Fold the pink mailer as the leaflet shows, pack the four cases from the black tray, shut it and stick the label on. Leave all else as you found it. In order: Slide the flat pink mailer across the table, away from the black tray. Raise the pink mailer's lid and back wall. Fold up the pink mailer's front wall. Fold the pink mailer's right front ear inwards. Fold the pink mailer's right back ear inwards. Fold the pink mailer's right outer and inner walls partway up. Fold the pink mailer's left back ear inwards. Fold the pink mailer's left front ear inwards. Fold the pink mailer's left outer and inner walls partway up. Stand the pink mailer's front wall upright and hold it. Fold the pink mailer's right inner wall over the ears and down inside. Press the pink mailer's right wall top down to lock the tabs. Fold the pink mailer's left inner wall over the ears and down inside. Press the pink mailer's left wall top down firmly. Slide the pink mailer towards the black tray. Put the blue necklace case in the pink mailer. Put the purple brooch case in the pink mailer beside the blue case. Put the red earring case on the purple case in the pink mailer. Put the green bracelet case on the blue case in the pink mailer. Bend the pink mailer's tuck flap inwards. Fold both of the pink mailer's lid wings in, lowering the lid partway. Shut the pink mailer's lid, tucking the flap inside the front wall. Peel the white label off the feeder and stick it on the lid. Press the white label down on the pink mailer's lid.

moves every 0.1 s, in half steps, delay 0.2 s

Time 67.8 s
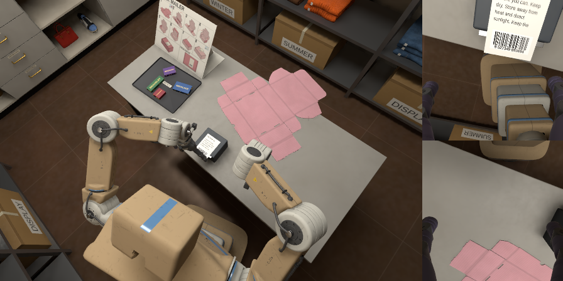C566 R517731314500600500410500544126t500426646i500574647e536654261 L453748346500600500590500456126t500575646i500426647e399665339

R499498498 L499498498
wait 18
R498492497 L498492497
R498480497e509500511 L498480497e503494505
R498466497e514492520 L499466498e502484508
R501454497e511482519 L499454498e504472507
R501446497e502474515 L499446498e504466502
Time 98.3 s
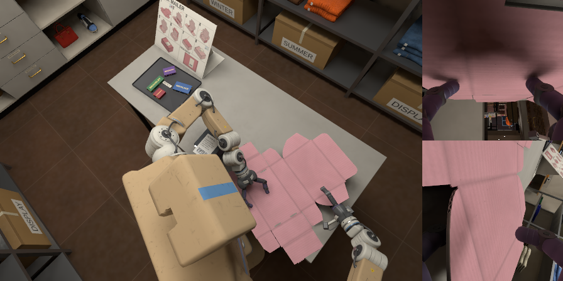C566 R589763303467541585461412527051t500465633i500532631e573706206 L526778301544568442579500561080t500548646i500452646e467714389

R444480464527494491500
R449480467526494489500
R450484470525492486500t500503500
R448490471524492483500
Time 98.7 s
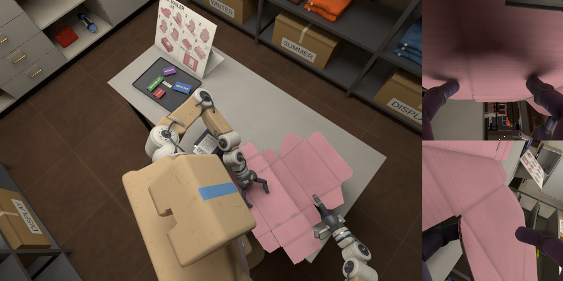C566 R578758297464526590459410510049t500466633i500532631e571709192 L526778301544568442579500561080t500548646i500452646e467714388

R448496471523494482500
R448502471523492482500
R449508472522492480500
R450514474520494479500 Li500500501
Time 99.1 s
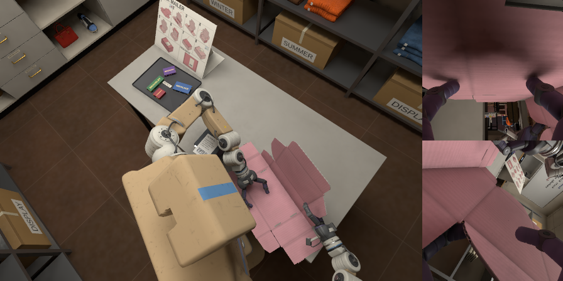C566 R569755290462514592447415492047t500468633i500532631e567711183 L525778301544568442579500561080t500548646i500452646e467714388

R454522476515496480500t500499500
R455528479512498481500
R460530482507498486500t500498500
R465528484505500491500 Lt500498500
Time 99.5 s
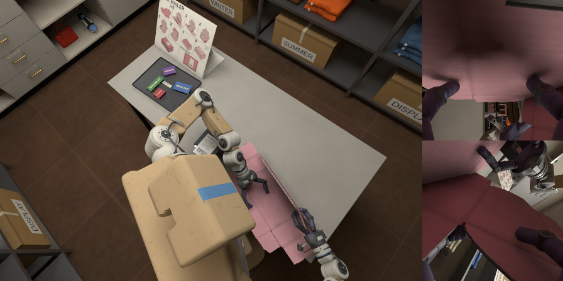C566 R559757285460507591436427477046t500469633i500532631e564714179 L525778301544568442580500561080t500548646i500452646e467714388

R471528487501500494500t500497500
R481524493498500499500 Lt500498501
R504498505494500512500 L497514501504500502500
R529474517487502525500t500498500
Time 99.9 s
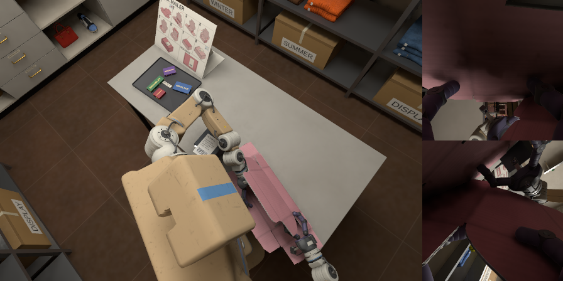C566 R553762282460506592429435473048t500468633i500532631e562716177 L525778301544568442580500561080t500549646i500452646e467714388

R552464529482504531500 Li500500501
R563468535476506533500 Lt500498500
R568480539472510528500
R567492541469512525500t500500499 Lt500498500
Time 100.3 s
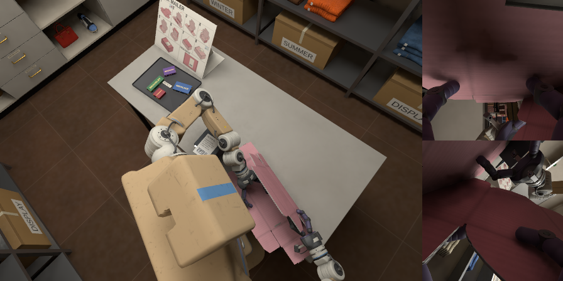C566 R559758285460508591437425479050t500466633i500532631e564714179 L525778301544569442579500561079t500548646i500452646e467714388

R541496526481508515500t500501498 Li500501501
R513496509493504505500t500502498
Rt500502499
hold
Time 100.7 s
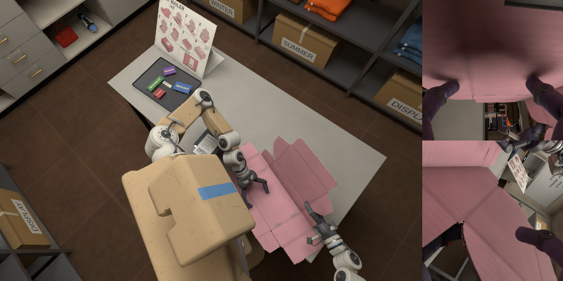C566 R572756293463518591451413498050t500465632i500532631e568711186 L526778301544569442580500561079t500548646i500452647e467714388

R498498499
R504500502497500501500 L496512500t500505500i500494501
R525512513486504506500t500501499 L496504500t500520500i500480500
R549524518475508514500 L502492501t500531498i500470499
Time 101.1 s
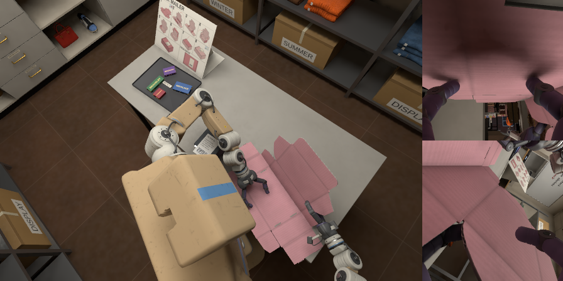C566 R572756293464519591451413498049t500467631i500532631e568711185 L525778301544569442580500561079t500548646i500452647e467714388

R553522498471506517500 L521472507502494505500t500527498i500466497
R548514468474506516500 L544452511501486512500t500510499i500480496
R540514444475506510500 L535464511502474523500t500498500i500498499
R534516434472504506500 L519482507502464530500t500495501i500507502
